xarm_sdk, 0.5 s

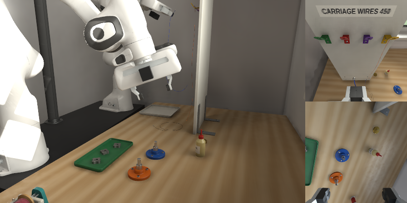R 478 -225 991, 31 10 -95, 91 25 33, 80. L 435 113 1269, 86 -5 -50, -6 -100 0, 0. Camera 688 -840 1118, -32 92 -24, 94 33 0
right.set_servo_cartesian([477.7, -225.4, 991.4, 160.9, -0.9, 105.5])
right.set_gripper_position(850)
left.set_servo_cartesian([434.7, 113.0, 1269.1, 180.0, -59.8, -3.6])
left.set_gripper_position(0)

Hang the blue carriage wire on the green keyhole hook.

right.set_servo_cartesian([477.7, -225.3, 991.4, 160.9, -0.9, 105.5])
left.set_servo_cartesian([452.8, 136.5, 1266.8, 180.2, -58.7, -3.7])
left.set_gripper_position(4)
